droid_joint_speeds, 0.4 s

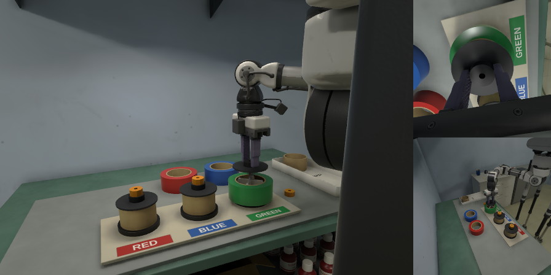R joints 79 92 -82 120 -85 96 -44, 635 -136 935, 1 -1 -100, -100 7 -1, 35. Torso joints 617. Base. Camera 87 255 1140, 88 -42 -21, -44 -90 -4

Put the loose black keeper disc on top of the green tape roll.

[-0.01, -0.01, -0.02, -0.01, -0.02, -0.01, 0.00, 0.77, 0.000, 0.000, 0.000, 0.000]
